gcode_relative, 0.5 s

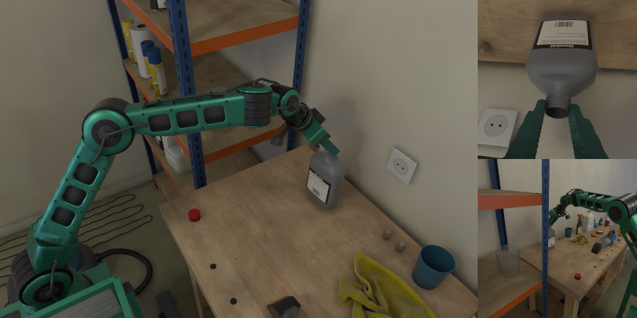R 144 -896 233, -8 -63 -77, 99 -12 0, 33. Camera -424 -280 924, 65 -35 -68, -50 -87 -2

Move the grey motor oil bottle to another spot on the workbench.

G91 G1 X8.9 Y71.3 Z6.7 A0.0 B0.0 C0.0 S28.2
